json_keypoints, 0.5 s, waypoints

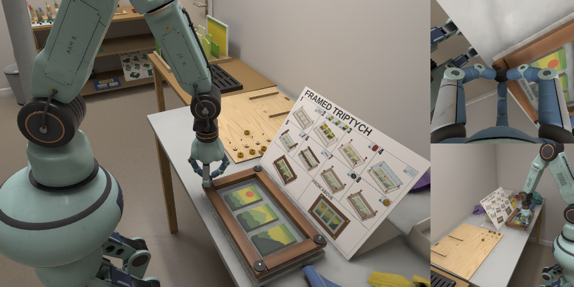R 313 -119 882, 0 0 -100, 49 -87 0, 20, tips 0 -20 132, 15 8 132, -15 9 132. Base. Camera 63 -712 1478, 34 73 -59, 91 -42 -1
{"arm": {"points": [313.0, -119.2, 1001.8, 303.2, -101.9, 881.7, 323.2, -137.0, 881.8], "thumb": [0.0, -20.1, 132.5], "index": [15.1, 8.1, 132.0], "middle": [-15.0, 8.8, 131.9]}, "base": [0.0, 0.0, 0.000]}

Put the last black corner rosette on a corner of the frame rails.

{"arm": {"points": [312.7, -119.6, 980.0, 306.7, -108.6, 860.0, 319.5, -131.1, 860.1], "thumb": [0.0, -16.9, 131.2], "index": [11.9, 5.3, 130.0], "middle": [-11.0, 6.5, 130.1]}, "base": [0.1, 0.0, 0.000]}
